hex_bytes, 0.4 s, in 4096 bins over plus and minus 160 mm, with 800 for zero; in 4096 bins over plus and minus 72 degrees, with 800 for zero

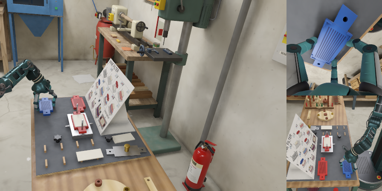R -474 728 1187, 0 100 0, -92 0 -39, 83, tips 0 -58 152, 39 22 152, -40 23 152. Base. Camera 757, 6 44 89, 99 -14 0

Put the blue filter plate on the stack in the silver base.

84D7C26B38008008008A98008008008217F58097F07F6805800800800
